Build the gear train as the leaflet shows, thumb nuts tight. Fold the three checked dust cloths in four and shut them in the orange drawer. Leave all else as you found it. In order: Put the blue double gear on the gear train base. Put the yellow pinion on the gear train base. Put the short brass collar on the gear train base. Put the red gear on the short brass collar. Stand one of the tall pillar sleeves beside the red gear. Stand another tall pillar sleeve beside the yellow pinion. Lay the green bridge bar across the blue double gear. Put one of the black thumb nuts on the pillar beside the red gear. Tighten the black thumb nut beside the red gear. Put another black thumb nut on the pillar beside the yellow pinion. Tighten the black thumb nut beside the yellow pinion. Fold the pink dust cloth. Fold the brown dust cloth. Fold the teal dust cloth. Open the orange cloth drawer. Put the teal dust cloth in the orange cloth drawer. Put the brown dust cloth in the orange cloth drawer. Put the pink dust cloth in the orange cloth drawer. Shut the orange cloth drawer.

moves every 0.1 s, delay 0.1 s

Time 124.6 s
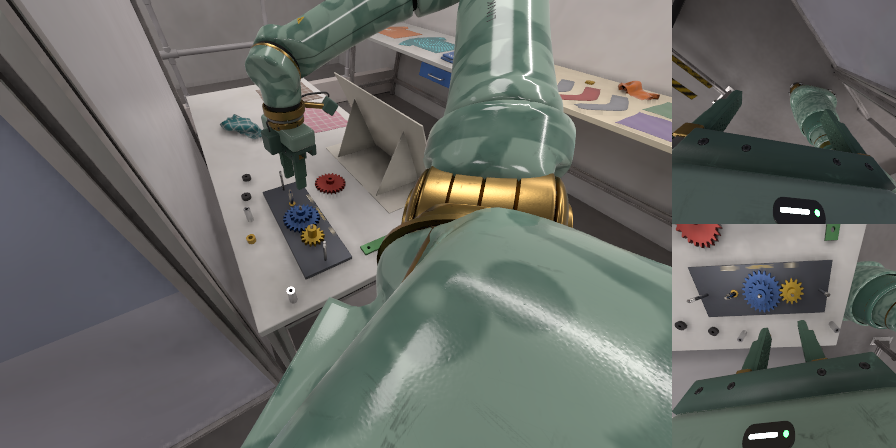C548 R481582352500600500562500422038e547500344 L382578180500600500547500588110e429493134 E438548

hold
hold
hold
hold
hold
R501499501500502500500
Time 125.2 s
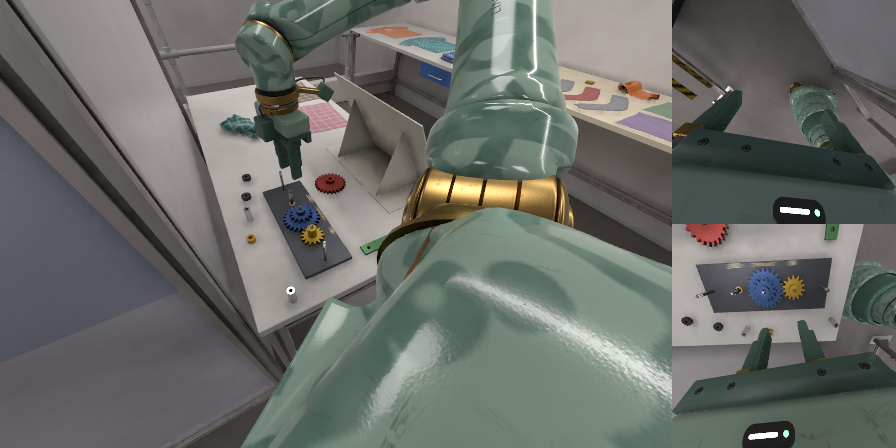C548 R480580352500600500563500422038e547499344 L382578180500600500547500588110e429493134 E438548

R503499504500506501500
R506499507500511502500
R510499510500516502500e514507501
R512499513499522502500e518510501
R514500515498527503500e521513501
